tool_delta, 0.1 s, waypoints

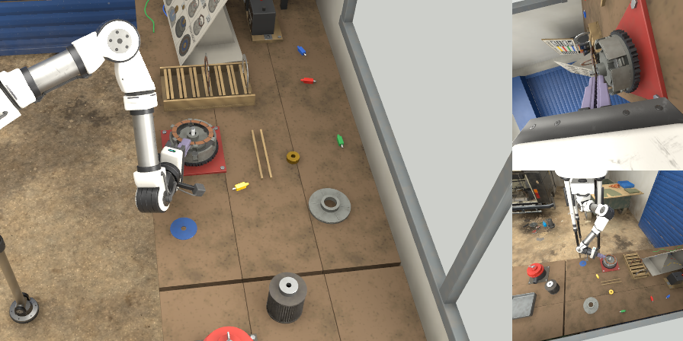R -92 1384 1196, 27 22 94, -6 98 -21, 2. Base. Camera 2274, 5 78 63, 100 -6 0

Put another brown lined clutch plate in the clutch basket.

R501510502501499500498 B500500500
